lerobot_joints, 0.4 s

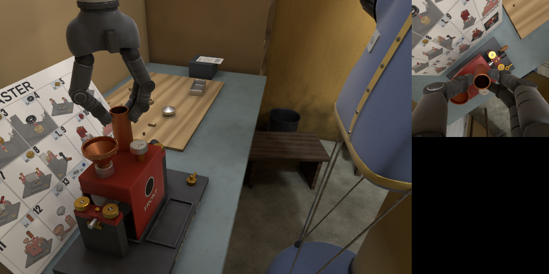R joints 123 -3 -108 94 -68 32 -35, 657 240 1040, -1 -1 -100, -73 -68 1, 25, tips 0 -24 176, 15 24 177, -15 24 178. Torso joints 607. Camera 420 673 1293, 13 -83 -55, -98 -18 3
{"j1.pos": 123.1, "j2.pos": -3.1, "j3.pos": -108.3, "j4.pos": 94.1, "j5.pos": -67.7, "j6.pos": 32.0, "j7.pos": -34.7, "grip.pos": 16, "thumb_x.pos": 0.0, "thumb_y.pos": -23.6, "thumb_z.pos": 176.2, "index_x.pos": 15.2, "index_y.pos": 24.1, "index_z.pos": 177.3, "middle_x.pos": -15.2, "middle_y.pos": 23.7, "middle_z.pos": 177.9, "t1.pos": 607.1}

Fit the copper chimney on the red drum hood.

{"j1.pos": 123.1, "j2.pos": -3.1, "j3.pos": -108.3, "j4.pos": 94.1, "j5.pos": -67.7, "j6.pos": 32.0, "j7.pos": -34.8, "grip.pos": 22, "thumb_x.pos": 0.0, "thumb_y.pos": -28.4, "thumb_z.pos": 176.2, "index_x.pos": 15.2, "index_y.pos": 29.2, "index_z.pos": 177.5, "middle_x.pos": -15.2, "middle_y.pos": 28.5, "middle_z.pos": 178.1, "t1.pos": 606.9}
